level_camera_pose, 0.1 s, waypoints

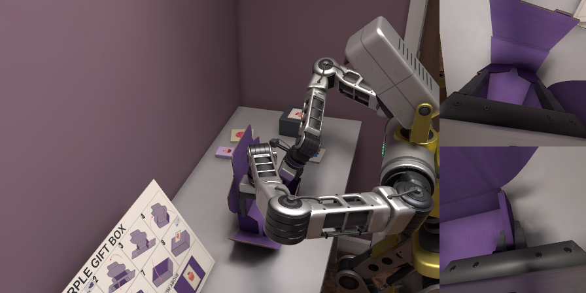R 113 937 1167, -48 86 17, 34 0 94, 9. L 58 878 961, 1 100 0, -95 1 32, 96. Base. Camera 960, -4 55 83, 100 7 0
R528734542452586517534500594009 L515720490501600500405501532096 B500500500

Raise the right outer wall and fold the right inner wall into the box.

R527733542448582524533494594019 L515724490501600499406501534086
